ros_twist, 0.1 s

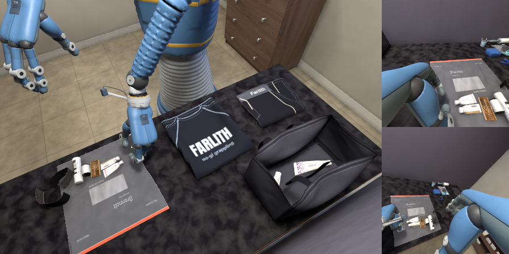R 787 -125 405, 0 0 -100, 100 0 0, 154, tips 26 -17 196, 37 167 199, 7 168 200, -22 168 194. L 870 70 60, 27 -45 -85, -61 -76 21, 15, tips 30 -46 176, 31 -104 179, 11 -70 119, -19 -65 106. Camera 1179 502 854, -52 -22 -83, -31 95 -6

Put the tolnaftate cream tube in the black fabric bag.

right_twist: {linear: {x: 0.000, y: 0.000, z: 0.000}, angular: {x: 0.00, y: 0.00, z: 0.00}}
right_gripper: {position: 0.154}
right_thumb: {thumb_x: 0.000, thumb_y: 0.000, thumb_z: 0.000}
right_index: {index_x: 0.000, index_y: 0.000, index_z: 0.000}
right_middle: {middle_x: 0.000, middle_y: 0.000, middle_z: 0.000}
right_ring: {ring_x: 0.000, ring_y: 0.000, ring_z: 0.000}
left_twist: {linear: {x: 0.036, y: -0.019, z: -0.055}, angular: {x: 0.00, y: 0.00, z: 0.00}}
left_gripper: {position: 0.010}
left_thumb: {thumb_x: -0.011, thumb_y: -0.047, thumb_z: 0.000}
left_index: {index_x: 0.000, index_y: 0.059, index_z: 0.001}
left_middle: {middle_x: 0.000, middle_y: 0.000, middle_z: 0.000}
left_ring: {ring_x: 0.000, ring_y: 0.000, ring_z: 0.000}
